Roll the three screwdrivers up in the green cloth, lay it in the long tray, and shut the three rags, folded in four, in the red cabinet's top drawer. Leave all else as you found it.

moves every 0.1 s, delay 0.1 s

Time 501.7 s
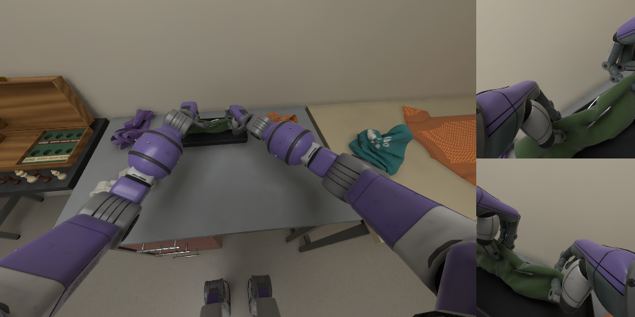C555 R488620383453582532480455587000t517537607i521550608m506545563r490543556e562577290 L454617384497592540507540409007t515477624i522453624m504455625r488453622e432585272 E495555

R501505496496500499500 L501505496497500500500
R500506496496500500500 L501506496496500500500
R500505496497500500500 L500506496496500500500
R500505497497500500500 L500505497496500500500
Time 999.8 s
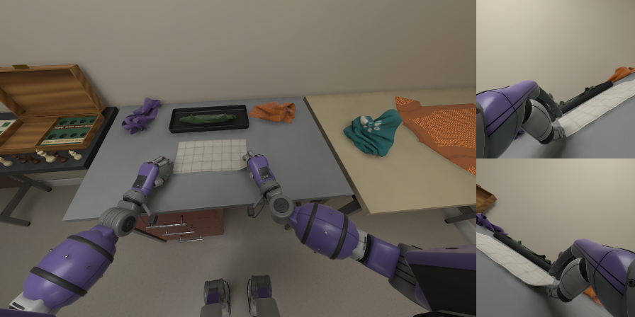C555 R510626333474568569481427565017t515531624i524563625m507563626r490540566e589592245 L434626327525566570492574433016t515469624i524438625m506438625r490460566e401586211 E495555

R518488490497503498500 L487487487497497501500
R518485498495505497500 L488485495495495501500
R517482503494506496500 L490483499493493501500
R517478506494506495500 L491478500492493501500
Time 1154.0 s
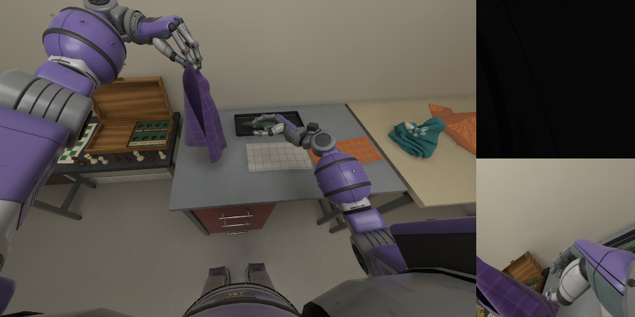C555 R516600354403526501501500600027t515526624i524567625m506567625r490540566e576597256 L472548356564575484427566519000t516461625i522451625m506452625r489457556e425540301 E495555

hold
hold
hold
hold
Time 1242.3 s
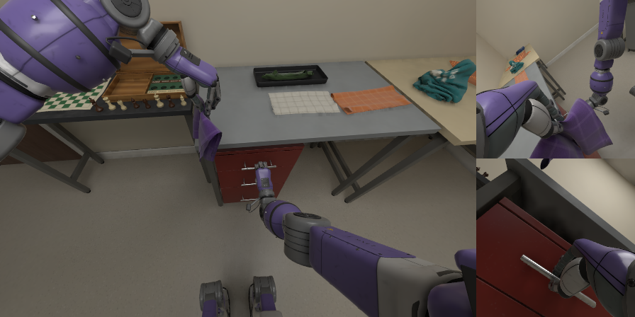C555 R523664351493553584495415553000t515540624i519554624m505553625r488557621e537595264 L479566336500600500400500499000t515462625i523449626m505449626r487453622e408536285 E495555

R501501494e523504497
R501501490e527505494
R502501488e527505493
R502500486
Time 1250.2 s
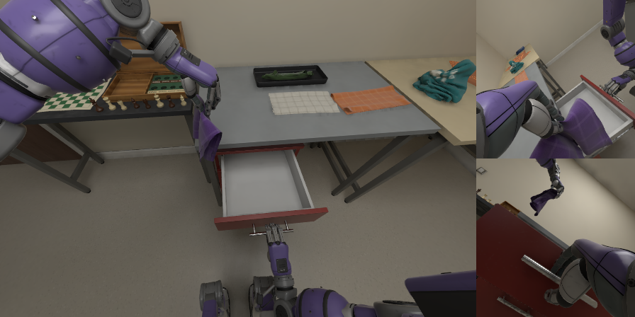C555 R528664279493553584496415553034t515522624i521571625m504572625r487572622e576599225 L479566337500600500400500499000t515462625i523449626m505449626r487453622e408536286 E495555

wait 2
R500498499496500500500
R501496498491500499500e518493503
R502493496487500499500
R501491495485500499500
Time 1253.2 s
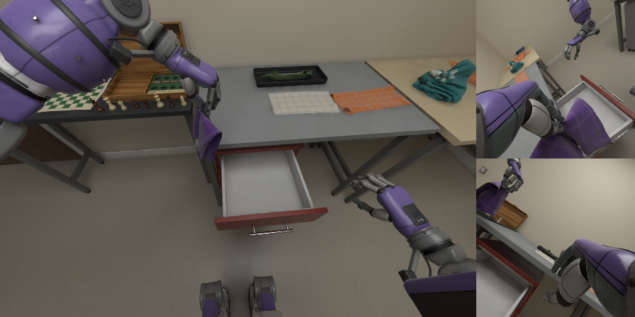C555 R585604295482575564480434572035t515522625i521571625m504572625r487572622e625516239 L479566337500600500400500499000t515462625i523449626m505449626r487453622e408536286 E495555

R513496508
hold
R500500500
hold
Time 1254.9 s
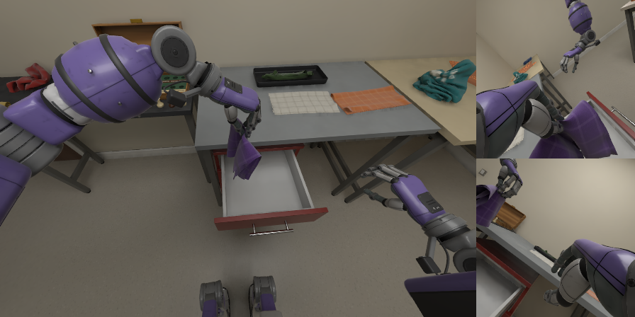C555 R591602299481574564479433571035t515522625i521571625m504572625r487572622e624513239 L506574324515599501401515496000t515462625i523449626m505449626r487453622e414545288 E495555

L534517502500499495500
L535518502501499494500
L535518501501499494500
L532519502501499495500
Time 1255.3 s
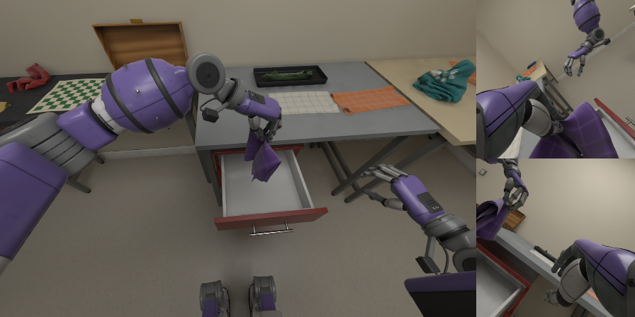C555 R591602299481574564479433571035t515522625i521571625m504572625r487572622e624513239 L521581325522598501403522495000t515462625i523449626m505449626r487453622e424551290 E495555

L531521502501499495500
L529521502501499494500e520514500
L526522502501499494500
L522522502500499495500
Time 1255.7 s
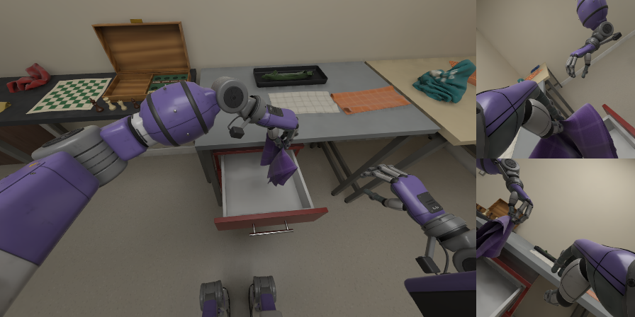C555 R591602299481574564479433571035t515522625i521571625m504572625r487572622e624513239 L535590326529596502405529494000t515462625i523449626m505449626r487453622e433558291 E495555

L519523501500499495500
L517525501501499495500
L514527501
L512529501500500498500
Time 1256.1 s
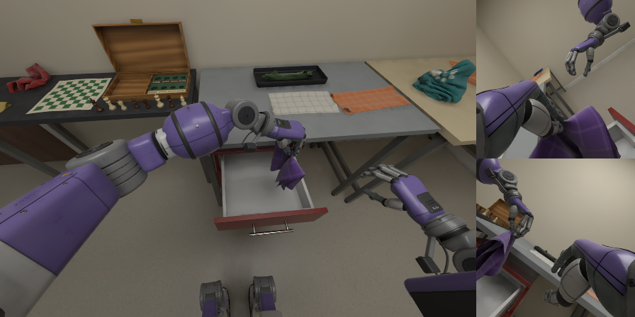C555 R591602299481574564479433571035t515522625i521571625m504572625r487572622e624513239 L544600326536593503407536493000t515462625i523449626m505449626r487453622e440565289 E495555

L511531501500500497500
L510534501501499497500
L508536501501499498500
L507535500500500498500
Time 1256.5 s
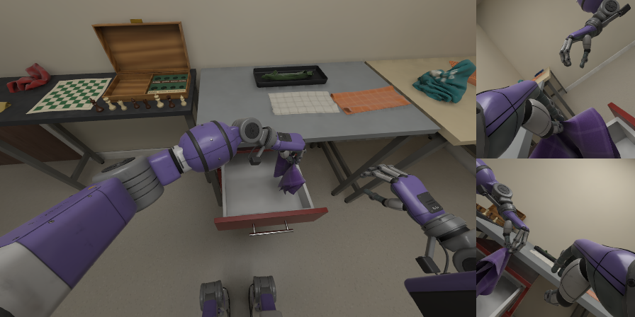C555 R591602299481574564479433571035t515522625i521571625m504572625r487572622e624513239 L549613327540592503408540493000t515462625i523449626m505449626r487453622e447573284 E495555

L505529500500500498500
L502522500
L500512500501499499500
L500504500
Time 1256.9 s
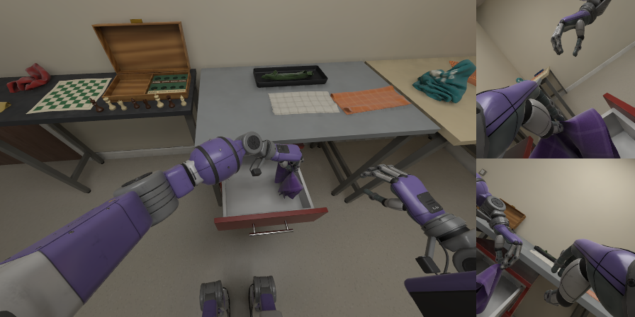C555 R591602299481574564479433571035t515522625i521571625m504572625r487572622e624513239 L551626327542591503409542493000t515462625i523449626m505449626r487453622e454578280 E495555

Le498498503
hold
hold
hold
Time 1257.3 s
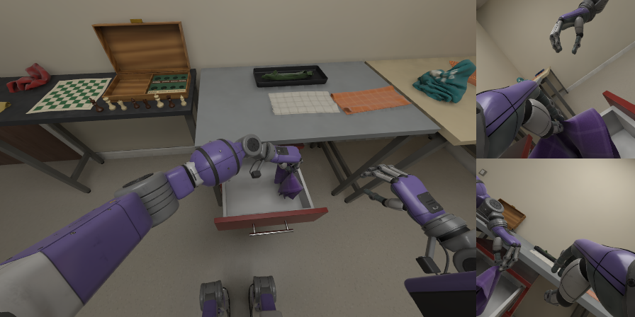C555 R591602299481574564479433571035t515522625i521571625m504572625r487572622e624513239 L551627327542591504410542493000t515462625i523449626m505449626r487453622e454578280 E495555

hold
hold
hold
hold
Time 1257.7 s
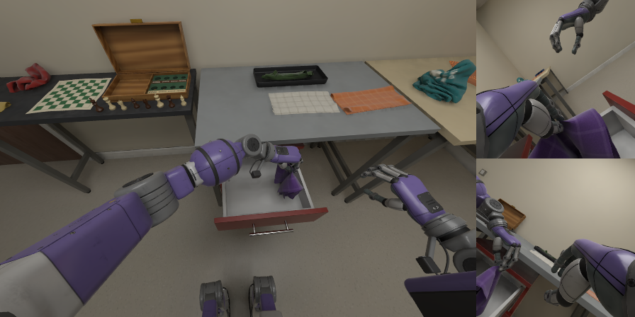C555 R591602299481574564479433571035t515522625i521571625m504572625r487572622e624513239 L551626327542591504410542493000t515462625i523449626m505449626r487453622e454578280 E495555

hold
L493499499499500504500
L486498499499500509500
L478497499499500514500
L474498498498500516500
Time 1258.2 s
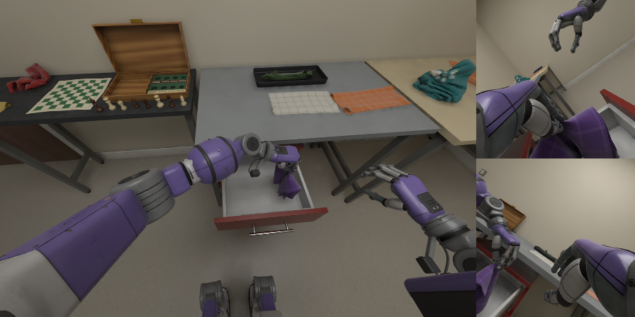C555 R591602299481574564479433571035t515522625i521571625m504572625r487572622e624513239 L548626327537593503407537492000t515462625i523449626m505449626r487453622e451576282 E495555

L472498498498500517500
L473498498498500518500
L473497498499500518500
L472498498499500518500
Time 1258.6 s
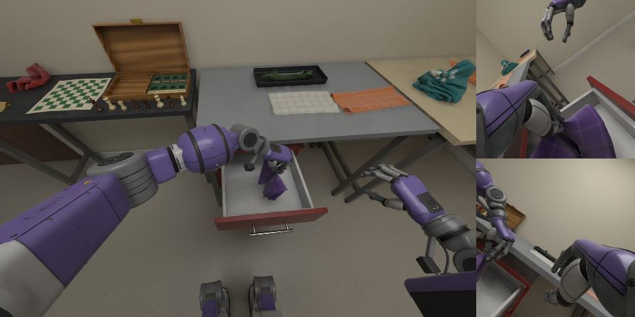C555 R591602299481574564479433571035t515522625i521571625m504572625r487572622e624513239 L536626326513599501401513492000t515462625i523449626m505449626r487453622e444568287 E495555

L472498497498501518500
L473498498498500518500
L473498498498500518500e499481509
L473499498498500518500e500482508
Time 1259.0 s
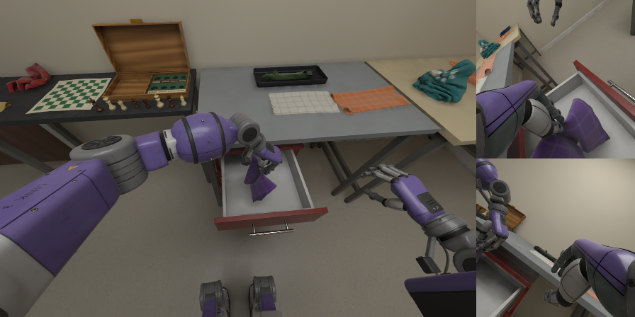C555 R591602299481574564479433571035t515522625i521571625m504572625r487572622e624513239 L523625325487599499401487492000t515462625i523449626m505449626r487453622e442561291 E495555

L473499497498500517500e501485507
L474499497498500517500
L478499499499500514500
L485499499499500510500
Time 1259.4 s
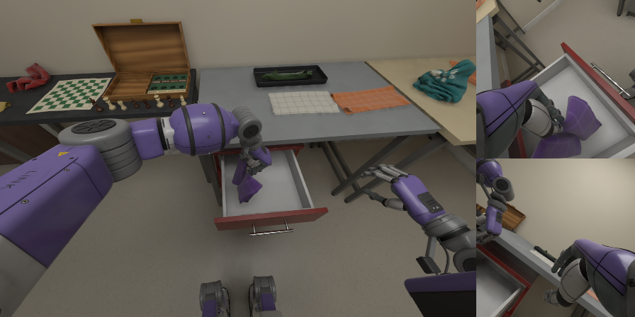C555 R591601299481574564479433571035t515522625i521571625m504572625r487572622e624513239 L510624323462592497408462492000t515462625i523449626m505449626r487453622e442554294 E495555

L492500499499500506500
L497500500
hold
hold
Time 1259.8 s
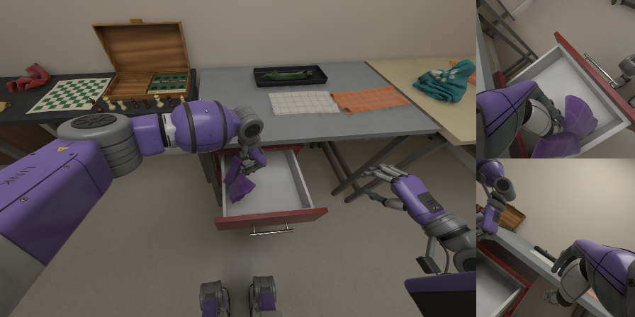C555 R591601299481574564479433571035t515522625i521571625m504572625r487572622e624513239 L505624323453588496412453493000t515462625i523449626m505449626r487453622e442553294 E495555

hold
hold
hold
hold
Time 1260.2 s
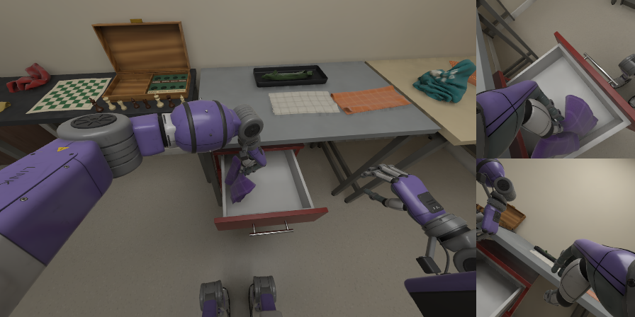C555 R591601299481574564479433571035t515522625i521571625m504572625r487572622e624513239 L505624323453588496412453493000t515462625i523449626m505449626r487453622e442553294 E495555

R499500500 L499500499 B501499500
R498500499 L498500499 B501498500
R496501499 L497500499 B501496500
R495501498 L495500498 B501495500
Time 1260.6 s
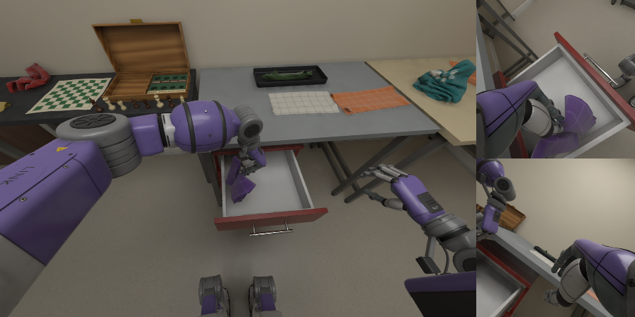C555 R591601299481574564479433571035t515522625i521571625m504572625r487572622e624513239 L505624323453588496412453493000t515462625i523449626m505449626r487453622e442553294 E495555

R494500497 L494500497 B502494500
R493500497 L493500497 B502493500
R492500497 L492500497 B503492500
R491500497 L491500497 B503490500
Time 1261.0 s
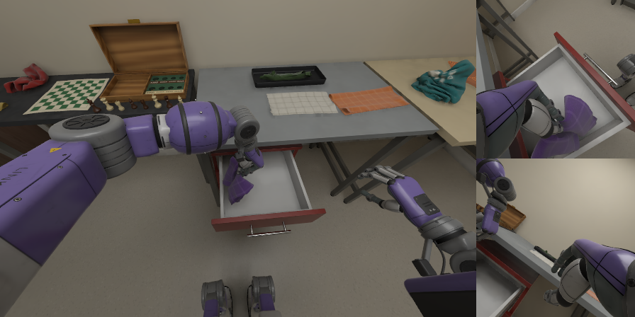C555 R588602298481574564479433571035t515522625i521571625m504572625r487572622e625514239 L503624322453588496412453493000t515462625i523449626m505449626r487453622e439553294 E495555

R490500496 L490500496 B503489500
R489500496 L489500495 B503488500
R488500495 L488500495 B504487500
R487500495 L487500495 B504487500
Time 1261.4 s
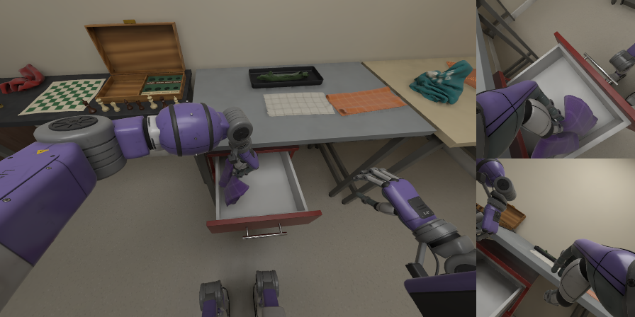C555 R584602297481574564479433571035t515522625i521571625m504572625r487572622e625515239 L498624320453588496412453492000t515462625i523449626m505449626r487453622e434553293 E495555

R487500495 L487500495 B504486500
R486500494 L486500494 B504485500
R485500494 L485500494 B504485500
R485500494 L485500494e485496496 B505484500
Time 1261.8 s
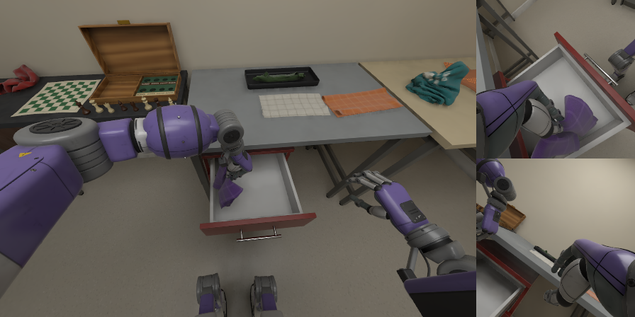C555 R578601294481574564479433571035t515522625i521571625m504572625r487572622e625517239 L493624318453588496412453492000t515462625i523449626m505449626r487453622e428553291 E495555

R485500494 L485500494e486495496 B505484500
R484500494 L484500494 B505483500
R485501494 L485500494 B505484500
R484500493 L483500494 B505484501
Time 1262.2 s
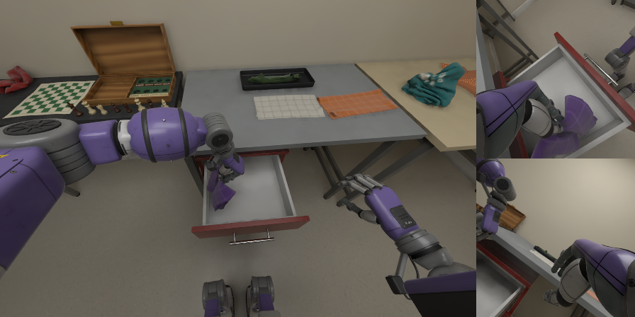C555 R572602292481574564479433571035t515522625i521571625m504572625r487572622e625520238 L486624315453588496412453493000t515462625i523449626m505449626r487453622e422551289 E495555

R484500494 L484500494 B505484501
R484500494 L484500494 B505484500
R485500494 L485500494 B505484500
R485500494 L486500494 B504484500
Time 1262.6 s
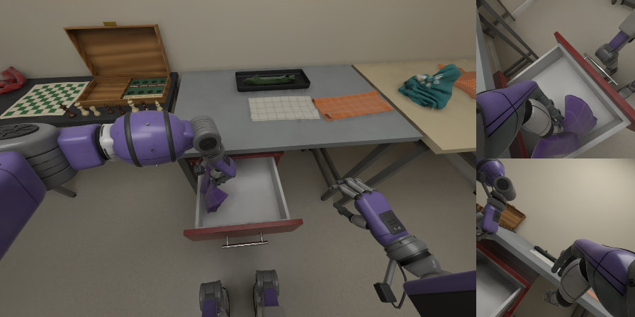C555 R565602289481574564479433571035t515522625i521571625m504572625r487572622e626525238 L479624313453588496412453493000t515462625i523449626m505449626r487453622e415551286 E495555

R485500494 L486500494 B504484500
R486500495 L486500494 B504485500
R488500495 L487500495 B504487500
R488500495 L488500496 B504488500
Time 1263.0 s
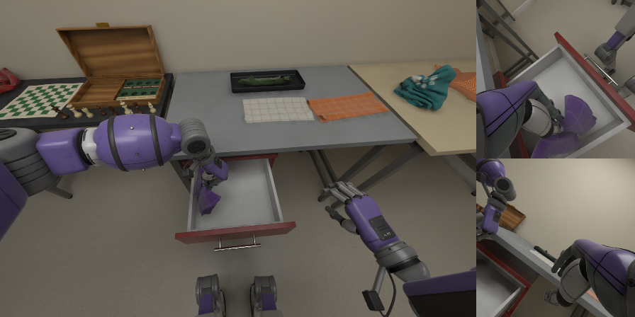C555 R559602287481574564479433571035t515522625i521571625m504572625r487572622e625530237 L473624310453588496412453493000t515462625i523449626m505449626r487453622e410550283 E495555

R488500495 L488500496 B504488500
R490500496 L490500496 B503489500
R491500497 L491500496 B503490500
R491500497 L491500496 B502491500
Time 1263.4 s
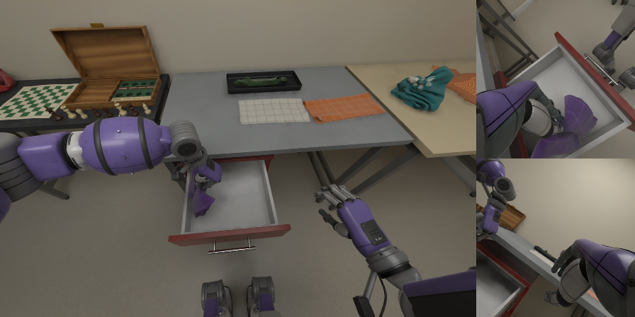C555 R554602285481574564479433571035t515522625i521571625m504572625r487572622e625534236 L468624309453588496412453493000t515462625i523449626m505449626r487453622e406550280 E495555

R492500497 L492500497 B502492500
R494500497 L494500498 B502494500
R496500498 L496500498 B502495500
R496500499 L496500499e498496500 B501496500
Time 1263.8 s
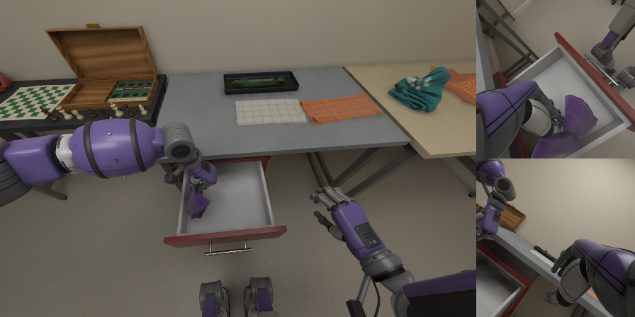C555 R551602284481574564479433571035t515522625i521571625m504572625r487572622e625537235 L465624307453588496412453493000t515462625i523449626m505449626r487453622e403549278 E495555

L497500499
R499500499
hold
hold
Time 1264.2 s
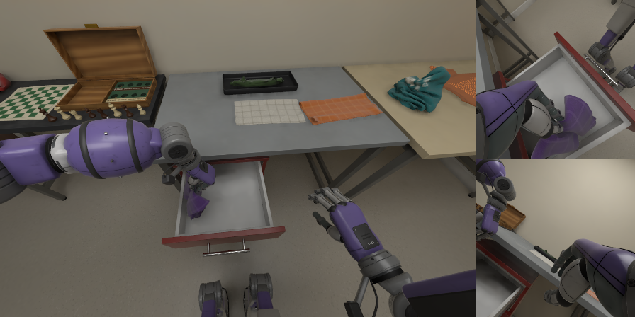C555 R550602283481574564479433571035t515522625i521571625m504572625r487572622e625538235 L464624307453588496412453493000t515462625i523449626m505449626r487453622e402548278 E495555

hold
hold
hold
hold
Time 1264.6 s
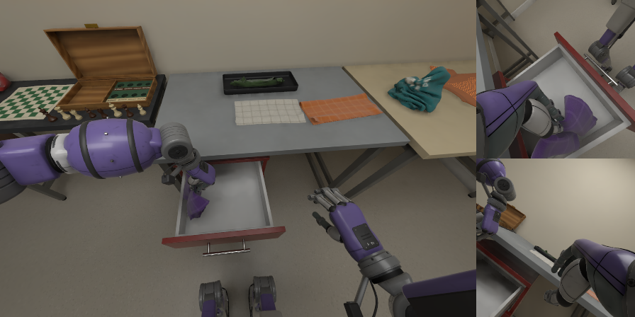C555 R550602283481574564479433571035t515522625i521571625m504572625r487572622e625538235 L464624307453588496412453493000t515462625i523449626m505449626r487453622e402548278 E495555

hold
hold
hold
hold
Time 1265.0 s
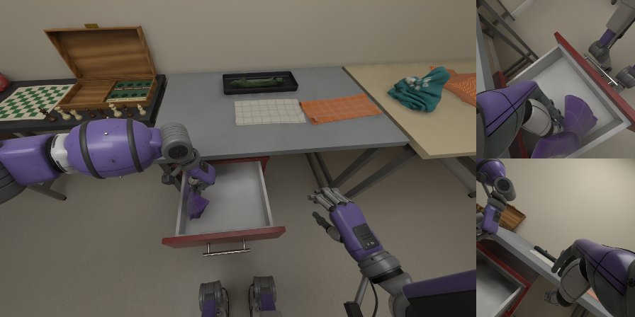C555 R550602283481574564479433571035t515522625i521571625m504572625r487572622e625538235 L464624307453588496412453493000t515462625i523449626m505449626r487453622e402548278 E495555

hold
hold
hold
hold
hold
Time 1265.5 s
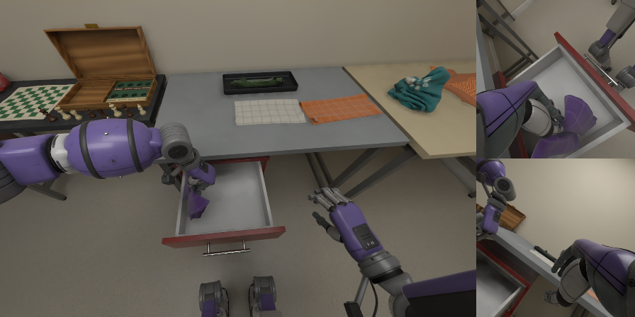C555 R550602283481574564479433571035t515522625i521571625m504572625r487572622e625538235 L464624307453588496412453493000t515462625i523449626m505449626r487453622e402548278 E495555

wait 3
L500501500
L502504500
L504507500
L506510501
L508512501
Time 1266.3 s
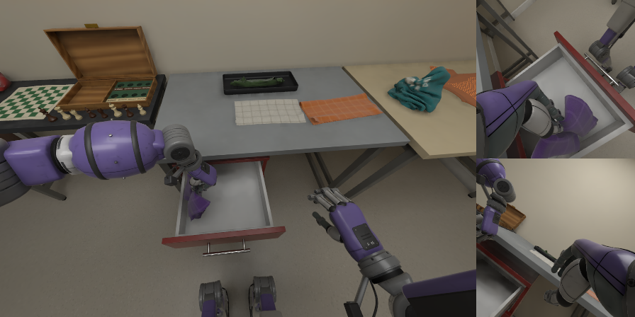C555 R550602283481574564479433571035t515522625i521571625m504572625r487572622e625538235 L465626307453588496412453493000t515462625i523449626m505449626r487453622e403549278 E495555

L509513501
L509513501
L509512501
L511511500500501500500
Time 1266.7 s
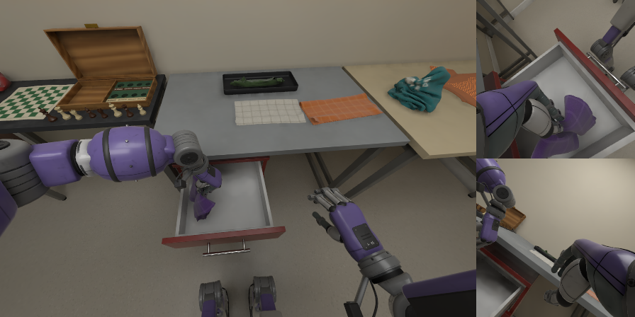C555 R550602283481574564479433571035t515522625i521571625m504572625r487572622e625538235 L469631307453588496412453493000t515462625i523449626m505449626r487453622e407553280 E495555

L512510500
L513510501
L512510501
L512510501
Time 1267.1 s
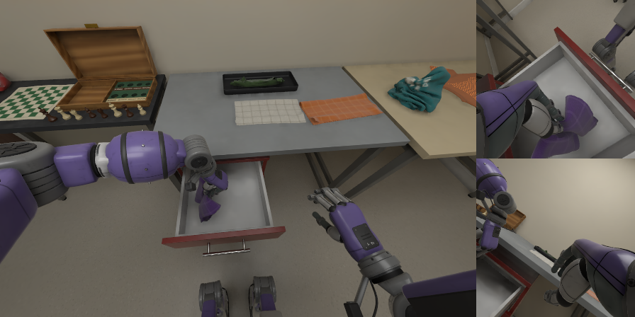C555 R550602283481574564479433571035t515522625i521571625m504572625r487572622e625538235 L474636308453588496412453493000t515462625i523449626m505449626r487453622e412556282 E495555

L512510501
L512511501
L512511501
L511511501
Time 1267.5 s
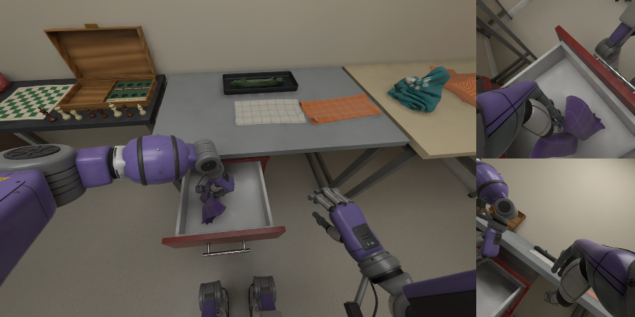C555 R550602283481574564479433571035t515522625i521571625m504572625r487572622e625538235 L479640308453588496412453493000t515462625i523449626m505449626r487453622e417559283 E495555

L512511501
L511511501
L511511501
L511511501e513504503
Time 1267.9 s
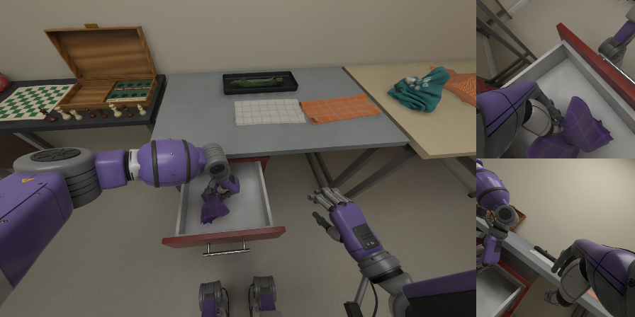C555 R550602283481574564479433571035t515522625i521571625m504572625r487572622e625538235 L484645309453588496412453493000t515462625i523449626m505449626r487453622e422563284 E495555

L511511501
L511512501501500500500
L510512500
L510512501
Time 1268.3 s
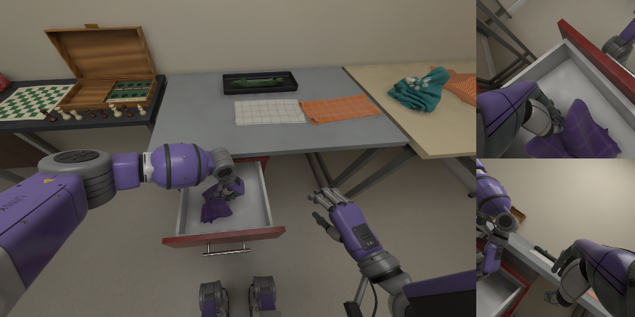C555 R550602283481574564479433571035t515522625i521571625m504572625r487572622e625539235 L488650309453588496412453493000t515462625i523449626m505449626r487453622e427565285 E495555

L510512501
L510512501
L509509501
L506507500
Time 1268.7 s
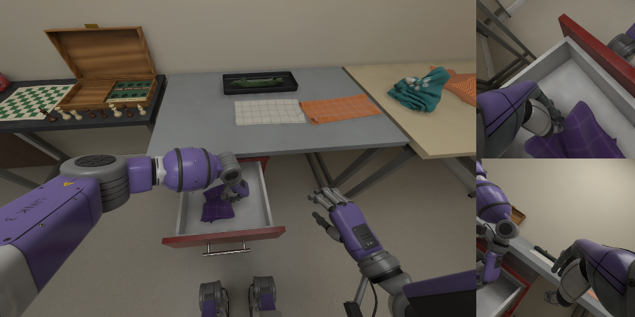C555 R550602283481574564479433571035t515522625i521571625m504572625r487572622e625539235 L493655309453588496412453493000t515462625i523449626m505449626r487453622e433568285 E495555

hold
hold
hold
hold
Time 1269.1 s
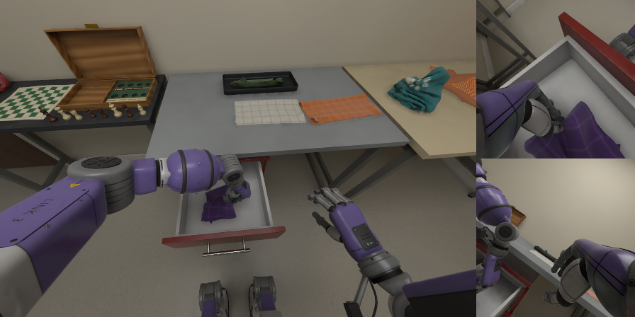C555 R550602283481574564479433571035t515522625i521571625m504572625r487572622e625539235 L494657309453588497412453493000t515462625i523449626m505449626r487453622e435570284 E495555

hold
L502502501
L505504501
L508506500
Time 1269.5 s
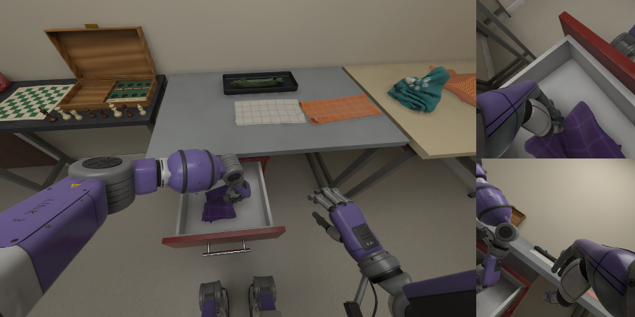C555 R550602283481574564479433571035t515522625i521571625m504572625r487572622e625539235 L494657310453588497412453493000t515462625i523449626m505449626r487453622e435570284 E495555

L510507501
L511508501
L511507501
L510507500500500499500
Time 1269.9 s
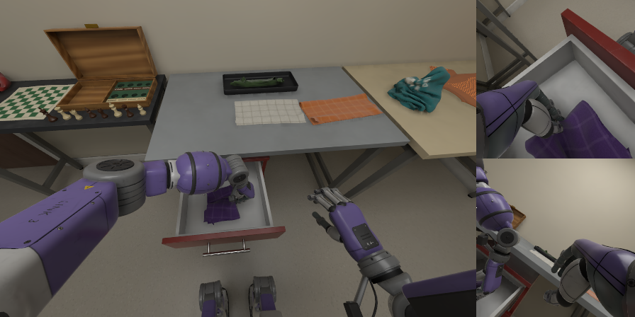C555 R550602283481574564479433571035t515522625i521571625m504572625r487572622e625539235 L498660310453588496412453493000t515462625i523449626m505449626r487453622e440572284 E495555

L510507500500500498500
L509507501501500494500
L509506501501500491500
L507505500501500491500
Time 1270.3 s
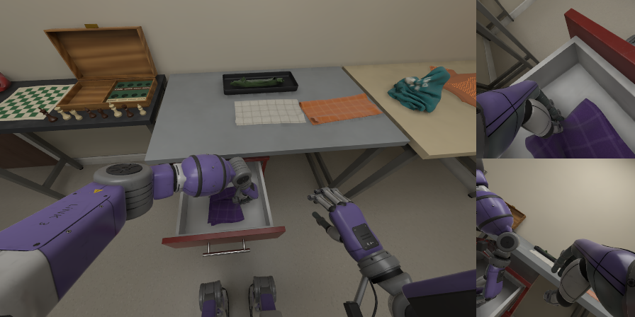C555 R550602283481574564479433571035t515522625i521571625m504572625r487572622e625539235 L503663310458591497409458493000t515462625i523449626m505449626r487453622e443574283 E495555

L505504501501500493500
hold
hold
hold
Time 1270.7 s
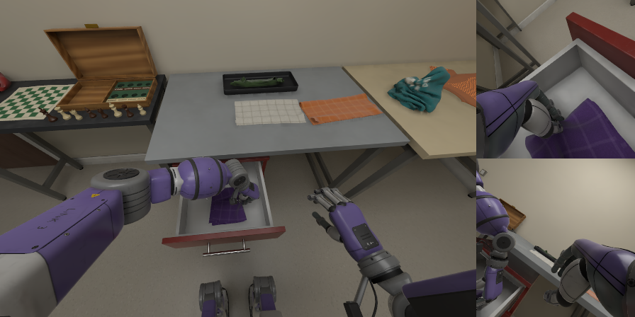C555 R550602283481574564479433571035t515522625i521571625m504572625r487572622e625539235 L505665310466594498406466493000t515462625i523449626m505449626r487453622e442576281 E495555

hold
L501500500500500498500
L503499500500500495500
L504500500500500492500
L505500500501500491500
L505500500501500491500e492502497
